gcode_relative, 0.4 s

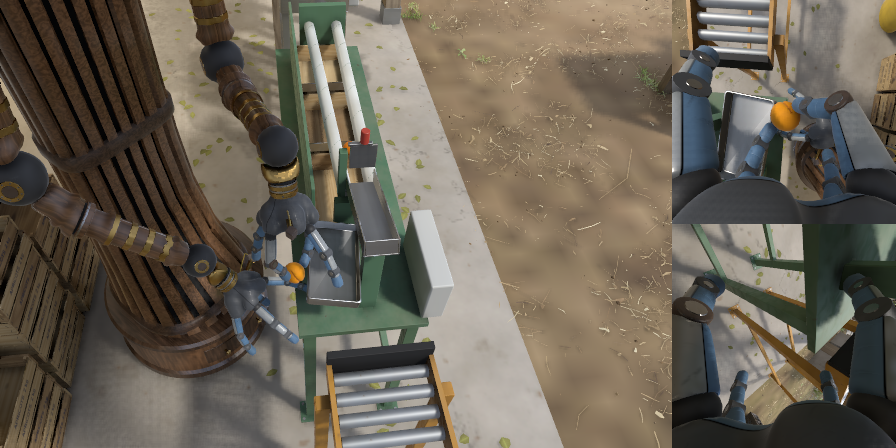R 568 -61 -17, 59 28 -75, 80 -34 50, 195, tips 0 -110 179, 110 0 179, 0 109 179, -109 0 179. L 627 -48 275, 34 -25 -91, 2 -96 28, 40, tips 0 30 178, 116 0 177, 0 -30 178, -116 0 177. Camera 1063 -503 1221, -36 50 -78, 79 62 3

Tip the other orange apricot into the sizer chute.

T2 G91 G1 X3.9 Y3.9 Z12.3 A-0.3 B-0.3 C1.5 S25.8
